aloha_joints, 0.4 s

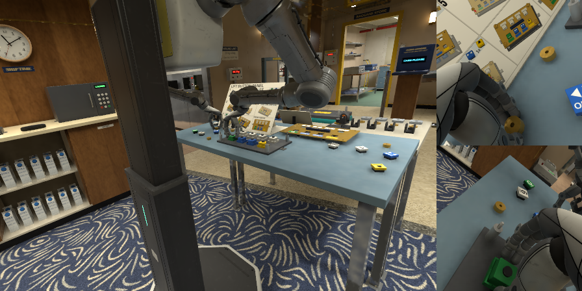R joints 38 21 -83 107 36 -51 6, 377 126 884, -1 0 -100, 2 100 0, 39, tips 14 22 134, 26 78 136, 7 77 136, -11 45 63. L joints 4 61 -41 106 41 -31 13, 496 388 866, 0 0 -100, -87 50 0, 17, tips 16 -32 134, 26 -66 135, 7 -66 135, -11 -46 60. Torso joints 918. Base. Camera -352 -622 1196, 61 72 -33, 74 -66 -9
[0.065, 1.072, -0.716, 1.848, 0.713, -0.546, 0.224, 0.17, 0.016, -0.032, 0.134, 0.026, -0.066, 0.135, 0.007, -0.066, 0.135, -0.011, -0.046, 0.060, 0.671, 0.359, -1.453, 1.871, 0.625, -0.884, 0.098, 0.38, 0.014, 0.022, 0.134, 0.026, 0.078, 0.136, 0.007, 0.077, 0.136, -0.011, 0.045, 0.063, 0.918, 0.000, 0.000, 0.000]

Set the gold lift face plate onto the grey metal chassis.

[0.065, 1.071, -0.716, 1.849, 0.712, -0.548, 0.225, 0.02, 0.011, -0.051, 0.128, 0.024, -0.054, 0.131, 0.007, -0.059, 0.132, -0.011, -0.046, 0.060, 0.711, 0.441, -1.373, 2.001, 0.649, -0.973, 0.182, 0.40, 0.014, 0.021, 0.134, 0.025, 0.080, 0.136, 0.007, 0.080, 0.136, -0.011, 0.043, 0.070, 0.918, 0.000, 0.000, 0.000]
